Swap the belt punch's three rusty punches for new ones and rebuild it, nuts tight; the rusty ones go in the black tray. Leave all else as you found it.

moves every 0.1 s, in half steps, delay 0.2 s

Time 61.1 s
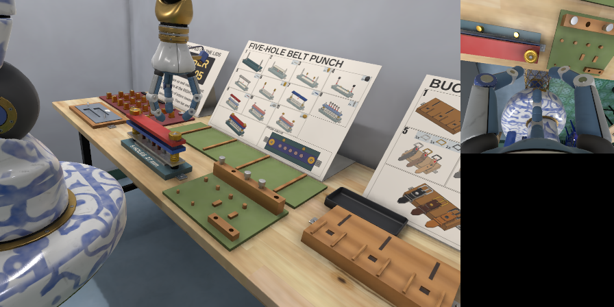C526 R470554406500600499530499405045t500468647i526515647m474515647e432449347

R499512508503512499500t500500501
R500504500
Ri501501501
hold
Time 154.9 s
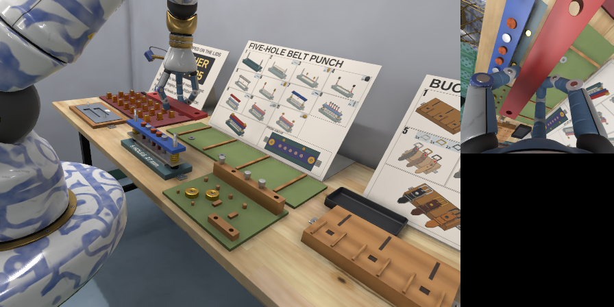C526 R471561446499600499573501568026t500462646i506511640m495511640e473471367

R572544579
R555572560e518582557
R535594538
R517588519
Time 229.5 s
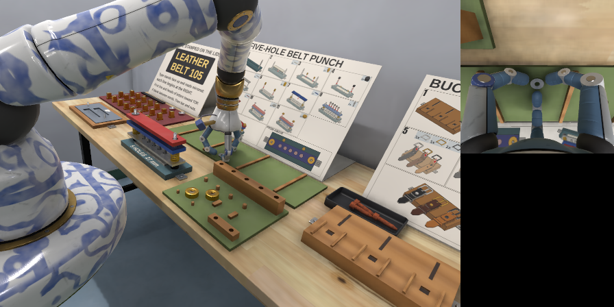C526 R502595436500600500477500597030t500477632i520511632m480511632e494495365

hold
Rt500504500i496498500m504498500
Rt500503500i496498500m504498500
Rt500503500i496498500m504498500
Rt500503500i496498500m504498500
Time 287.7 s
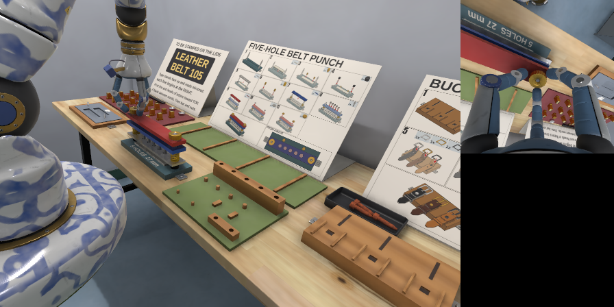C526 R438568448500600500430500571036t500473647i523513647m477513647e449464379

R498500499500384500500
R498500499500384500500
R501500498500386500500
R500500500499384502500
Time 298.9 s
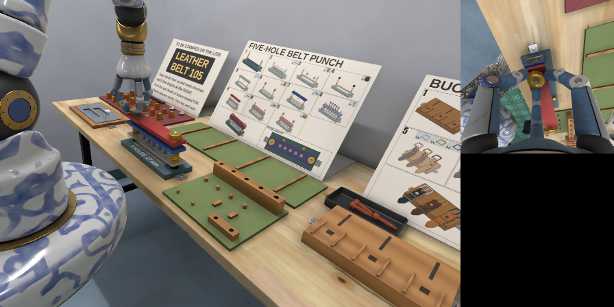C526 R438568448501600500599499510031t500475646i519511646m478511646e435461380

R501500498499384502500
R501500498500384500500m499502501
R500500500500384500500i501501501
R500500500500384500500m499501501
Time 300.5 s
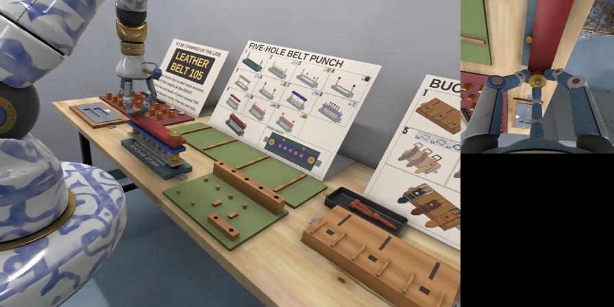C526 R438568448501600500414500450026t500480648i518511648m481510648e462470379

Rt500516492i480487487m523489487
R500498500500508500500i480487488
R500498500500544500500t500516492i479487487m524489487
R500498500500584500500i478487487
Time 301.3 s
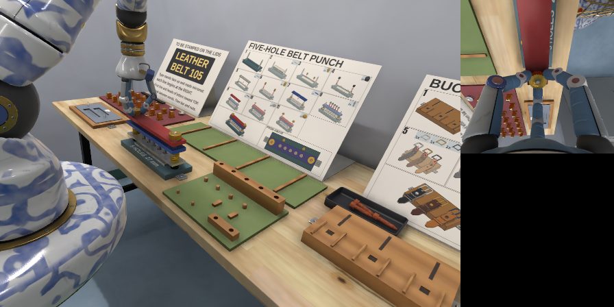C526 R438569448500600500400500491023t500481646i518509646m484511646e458468379

R500498500500604500500
R500498500500604500500m528481479
R500498500500604500500
R499498502500606500500t500518491i473489484m522485485
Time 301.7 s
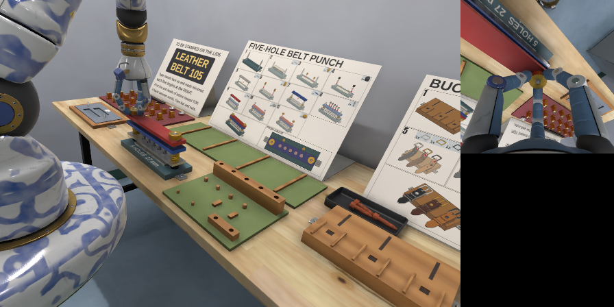C526 R438569448500600500425500566022t500482646i518509646m484511646e451464379

R501498503500604500500t500519490i472489483m523484484
R501498503500604500500t500521489i469488481m526483482
R501498503500604500500t500524486i466487477m528481479e481496500
R501498503500606500500
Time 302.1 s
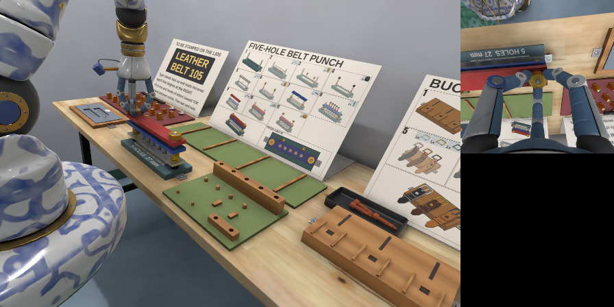C526 R438569448500600500495500600023t500481646i518509646m484510646e444462379

R501498503500606500500i467487478
R501498503500606500500
R503498503500604500500
R503498503500598500500
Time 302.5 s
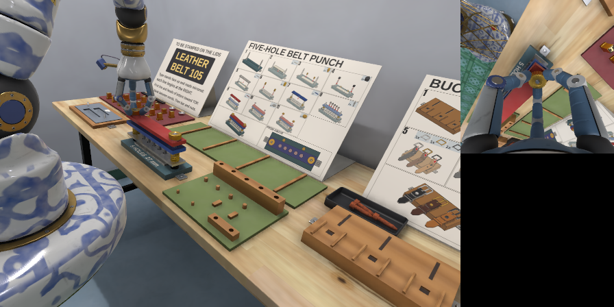C526 R437569447500600500569500572022t500481646i518508646m484510646e439461380

R503498503500562500500i466489478
Rm526479479
R503498503501504498500
Ri464491477m525477479
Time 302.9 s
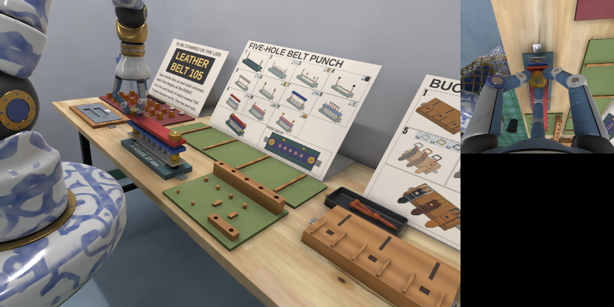C526 R437569447499600500599501515023t500481646i519507646m485512646e435461380

hold
R505498504500504500500
R503498503500524500500i464492477
R503498503500542500500
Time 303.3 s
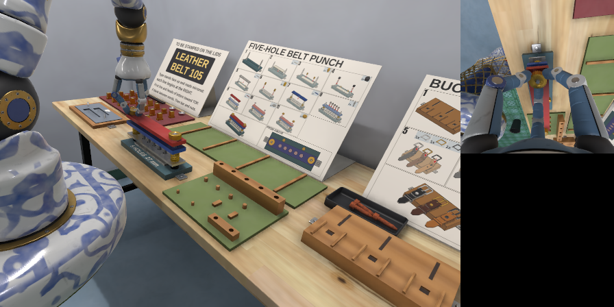C526 R437569447500600500599500514022t500481646i519507646m485511646e435461380

R503498503500530500500
R505498504500512500500t501524486i463493477m524475479
Rt501524486i465495479
hold
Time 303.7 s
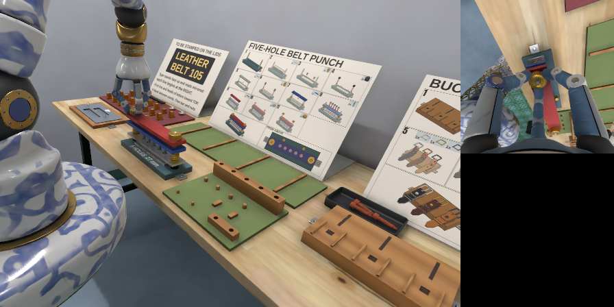C526 R437569448500600500600500494022t500481646i517506646m484513646e434461380

R503498497501504498500t501524486i467497480m526473478
R503498497501524498500
R503498497500540500500
R503498497500530500500t501524486i466498480m525471477
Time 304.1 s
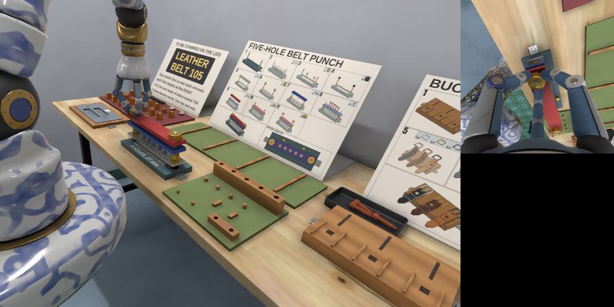C526 R437569448500600500600500492022t500481646i516506645m483513646e433461380

hold
Rt501523487i464500479
hold
Rt501517491i471498485m524483485
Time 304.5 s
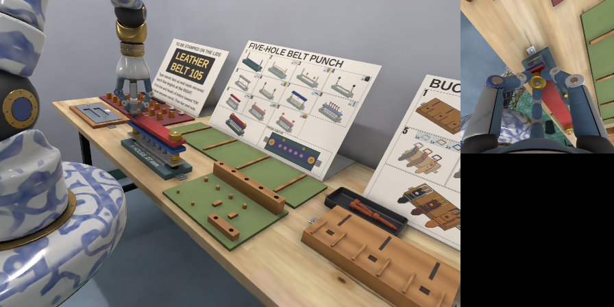C526 R437569448500600500596500473022t500482645i517505645m481510646e432461380

Rt500506497i491499496m508493496
Rt500499500i501500500m500501500
Rt500499500i501501500m499500500
R504498499t500499500i500502500m498501500
Rt500499500i500503500m498501500
Rt500496499i505505500m495503500
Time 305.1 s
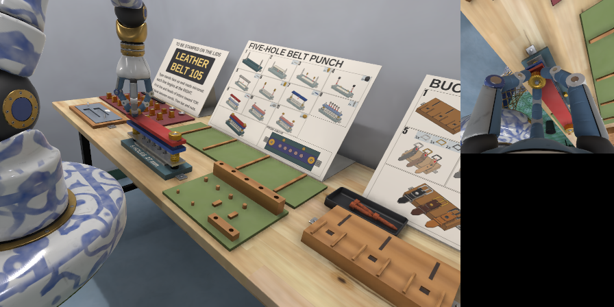C526 R438569448500600500596500472027t500479646i520504646m480511647e432460380

Rt500494499i505506500m496502499
Rt500494500i504506501m498502500
Rt500497501i502505501
Rt500500501
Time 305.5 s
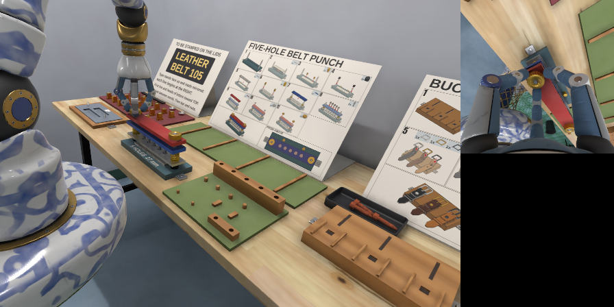C526 R438568448500600500596500472035t500475646i523509646m476513647e432461380

hold
Ri500501500
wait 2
R500484500t500499500i501501500m499501500
R501468496500494500500
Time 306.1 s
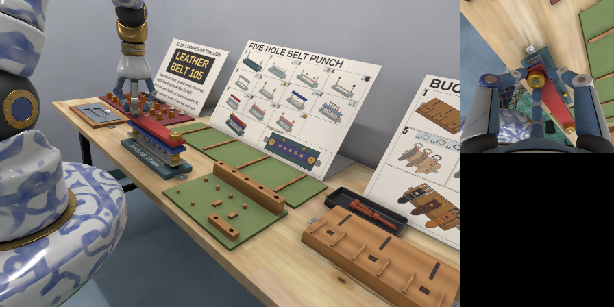C526 R438569448500600500596500472039t500472647i524514647m476514647e432461380

R512454483500464500500
R528452470500430500500
R545470452500408500500
R557490442500398500500
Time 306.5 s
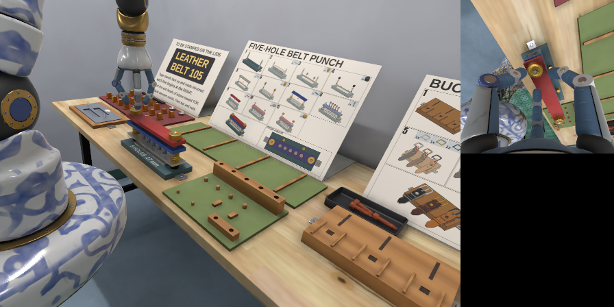C526 R440561445500600501600500492041t500471647i525515647m475515647e432458376

R561498437498396499500
R562498435498396499500
R560500434498396499500
R560500434500396500500
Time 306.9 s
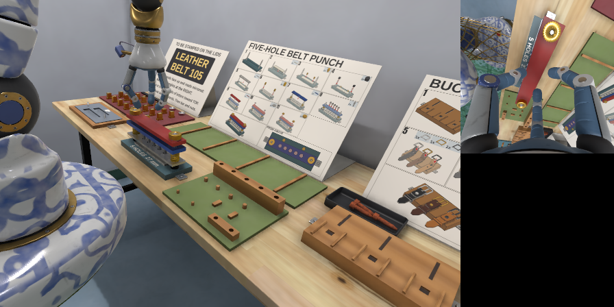C526 R452558432500600500577500564042t500471647i525515647m475515647e436454365

R561500437501396498500
R558500438499400497500
R548504449498418499500
R535508462498444499500
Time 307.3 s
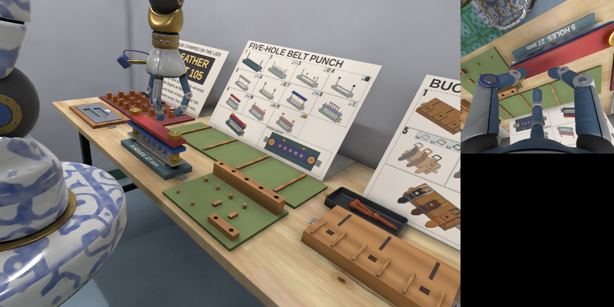C526 R465558418500600501508499600042t500471647i525515647m475515647e438451356

R520508480499470497500
R506506494
R500504500
hold
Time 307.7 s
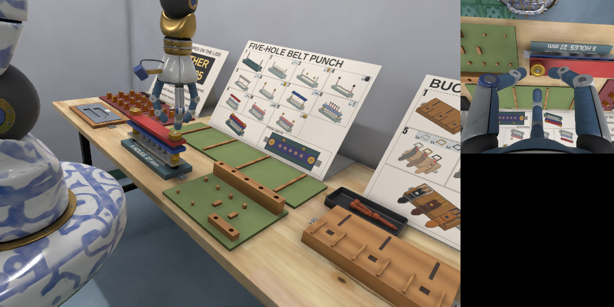C526 R472560411500600500472500596042t500471647i525515647m475515647e438451352

hold
R496524499
R494544498
R498538499
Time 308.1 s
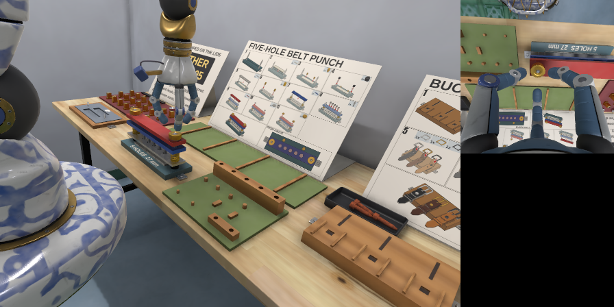C526 R472561411501600500472500596042t500471647i525515647m475515647e438451353

R500522500
R500510500
hold
hold
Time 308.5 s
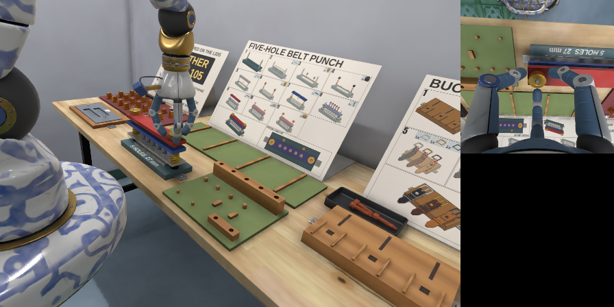C526 R471568410500600500472500596042t500471647i525515647m475515647e442452356

Rt500503500i497498500m503498500
Rt500505500i495497500m505497500
Rt500505500
Rt500505500i495497500m505497500
Rt500505500i495497500m505497500
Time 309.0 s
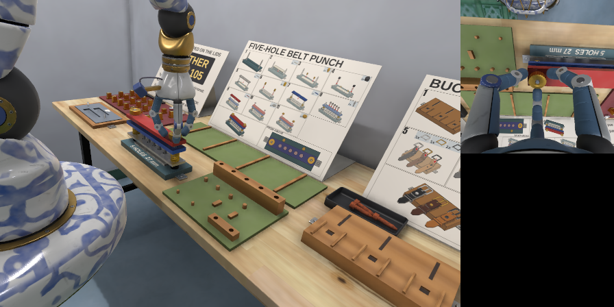C526 R471568410500600500472500596035t500475647i522513647m478513647e442452356

Rt500505500i495497500m505497500
Rt500505500i498499500m501499500
Rt500508496i489494494m512493494
Rt500517491i478488487m522487486
Rt500523486i471483479m530482478
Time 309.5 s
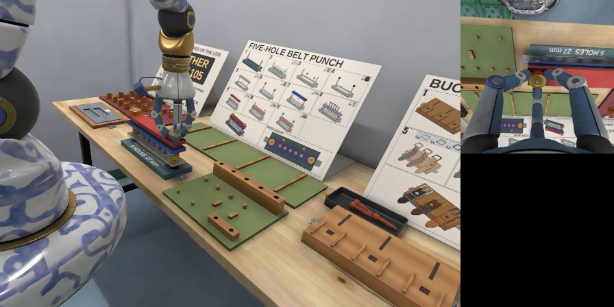C526 R471568410500600500472500596026t500480648i518511648m481511648e442452356

Ri472484480m529483479
Rt500522488m528483481
Ri472485481
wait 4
R498496499
hold
hold
R498496499500544500500t500523487i470484479m529481479
R498496499499588502500
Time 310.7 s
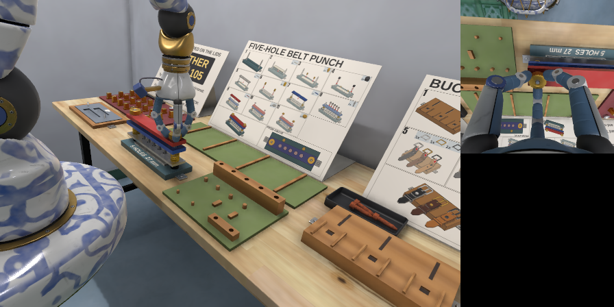C526 R471569410500600500472500596023t500481646i517510646m483511646e442452356

R498496499499602502500
R500496500500604500500
R500496500500602500500
R500496500500602500500t500518491i474491485m522481485
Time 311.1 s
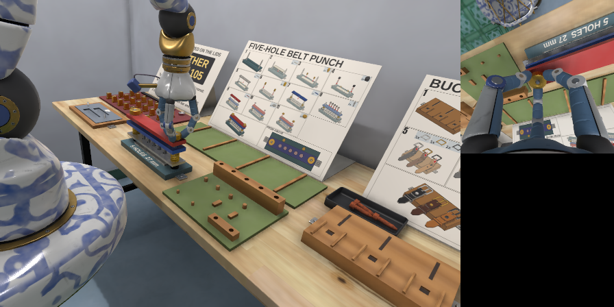C526 R471569410500600500524500597023t500481646i517509646m483511646e441452357

R500498500500602500500t500515492i474497487m518479486
R500498500500596500500t500517492i471499486m518477486
R500496500500560500500i470500485m518476485
Rt500519490i467498483m520474483
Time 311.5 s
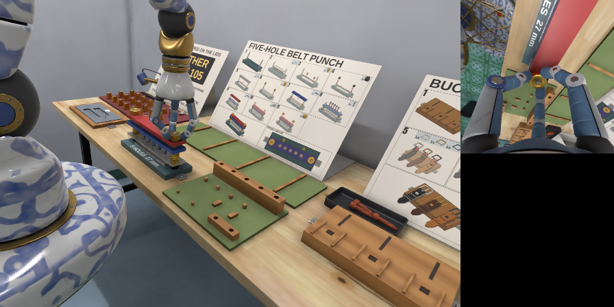C526 R471569411500600500585500552023t500482646i519504646m486515646e439452358

R501498498t500522488i465495480m524473479
Rt500523487i465493478m526474478
R501498498500506500500m527476478
R501498498500524500500i468488479
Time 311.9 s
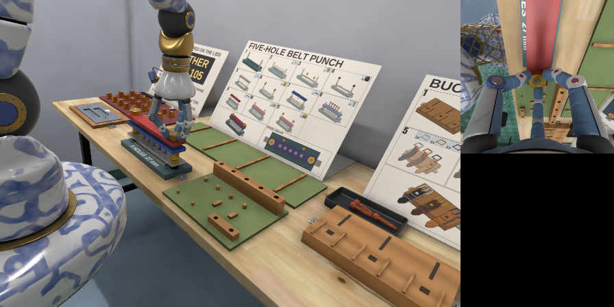C526 R471569411500600500596500528022t500481646i516510646m483511646e439452358

R501498498500540500500
R499498497500530500500
R499498497500512500500
hold
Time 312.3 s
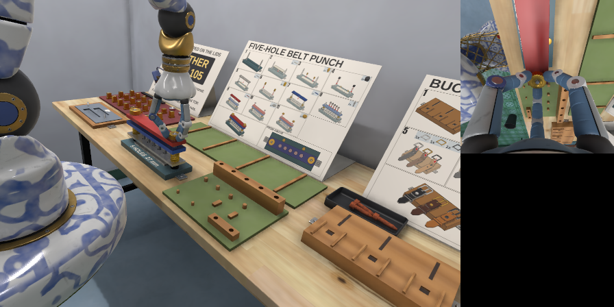C526 R471569411500600500599500510022t500481646i516511646m483510646e438452358

hold
R501498498500524500500
R501498498500544500500
R499498497500532500500
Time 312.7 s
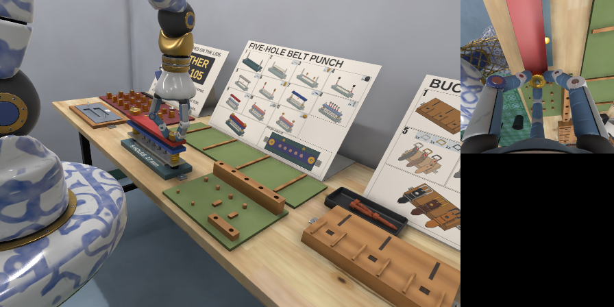C526 R471569411500600500600500508022t500481646i516511646m483510646e438452358

hold
hold
R501498498499526502500
R501498498499546502500
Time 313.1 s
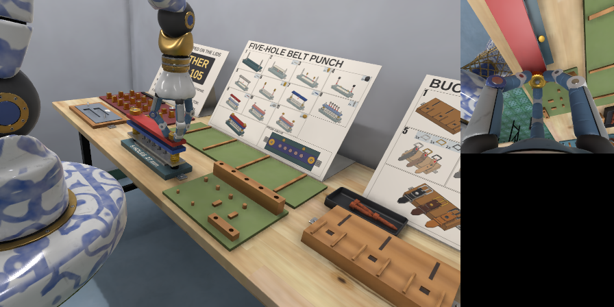C526 R471569411501600500599499487022t500481646i516510646m483511646e438452359

R499498497500532500500
hold
hold
Rt500518491i475489485m522483485
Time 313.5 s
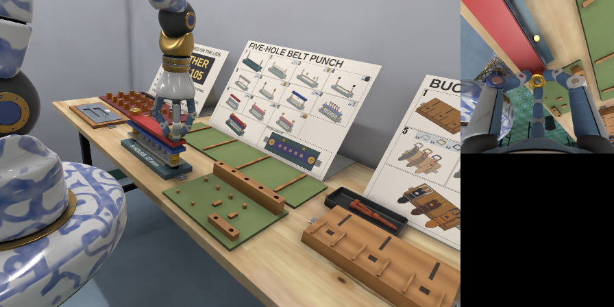C526 R471569411500600500595500467022t500481646i517509646m484512646e438452359

Rt500506497i490497496m507493496
Rt500499500i500501500m499500500
Rt500499500i500501500m498500500
Rt500499500i500501500m498500500
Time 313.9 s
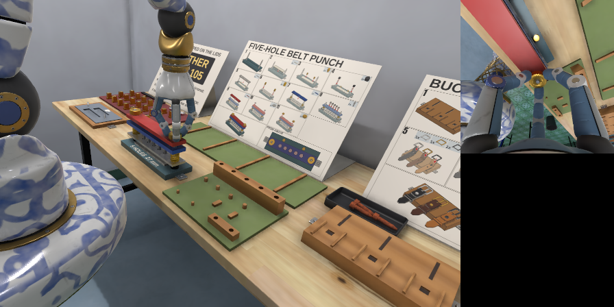C526 R471568410500600500594500467024t500481646i519509647m485513646e438452359

Rt500498500i500502500m498500500
Rt500494500i504504500m494502500
Rt500493500i504505499m494502500
Rt500495500m495501500
Ri502502500
hold
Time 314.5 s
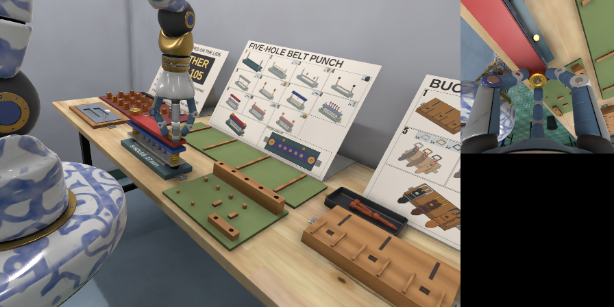C526 R471568410500600500594500466035t500474646i523512647m479514647e438452359

Rm499499500
hold
Ri499500500
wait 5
R502502501
hold
R500500500
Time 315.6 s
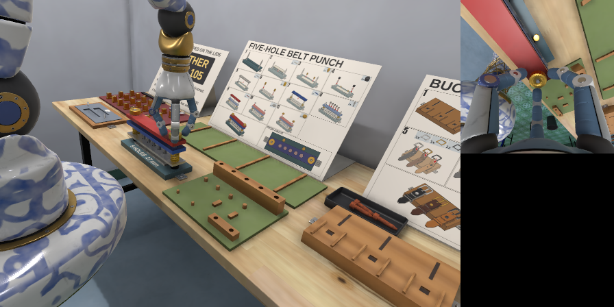C526 R471568410500600500594500466039t500472646i524514647m476514647e438452359

hold
R500490500t500494500i505503500m495503500
R500474500t500488500i510505500m490506500
R499452497500480500500t500484500i514508500m486508500
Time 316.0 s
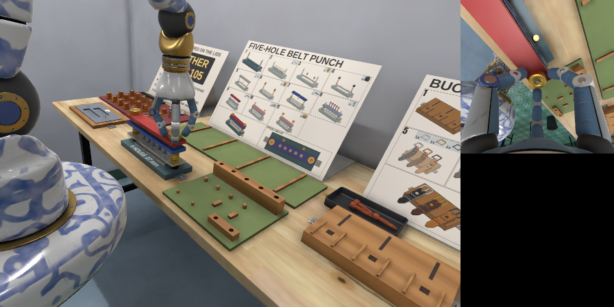C526 R471569410500600500594500466039t500472646i524514647m476514647e438452359

R498434493500444500500t500483500i516509500m484509500
R493426485500414500500t500486500i513508500m487508500
R487426472500396500500i509505500
R481434457500390500500
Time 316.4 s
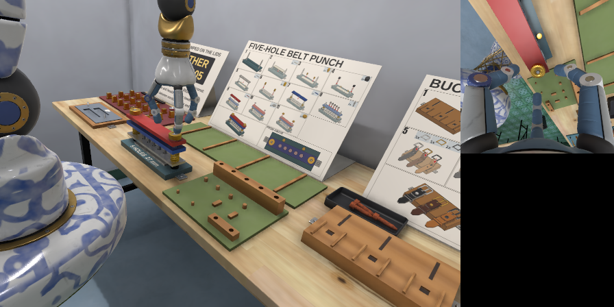C526 R471559410500600500599500486070t500456646i537521647m463521647e434450353

R477444447498388499500
R477450445498392499500
R478458448497402501500
R484472460497432501500
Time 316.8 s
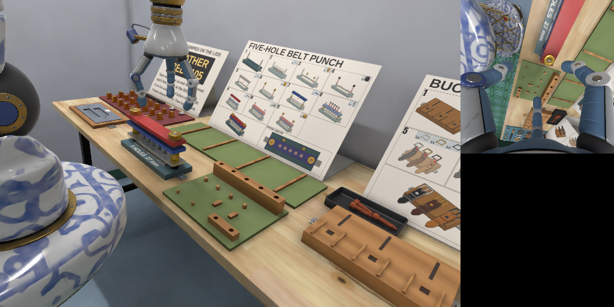C526 R467544401501600501578499563088t500448646i545526647m455526647e425448339

R493488483497470501500
R499498497
hold
R500500500500500500500
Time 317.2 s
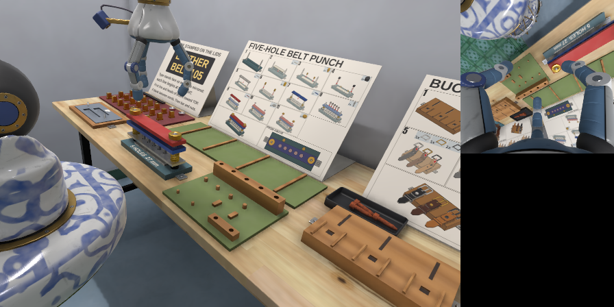C526 R464537393500600501537499593088t500448646i545526647m455526647e419448329

hold
hold
hold
hold
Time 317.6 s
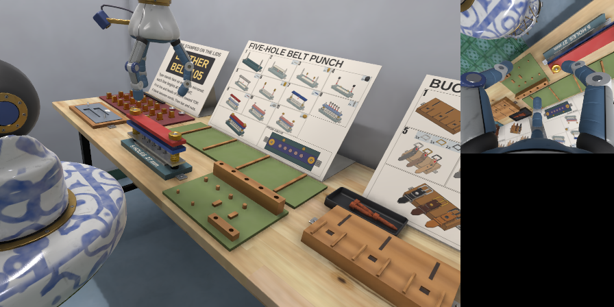C526 R464537393500600500536500593088t500448646i545526647m455526647e419448330

hold
hold
hold
hold
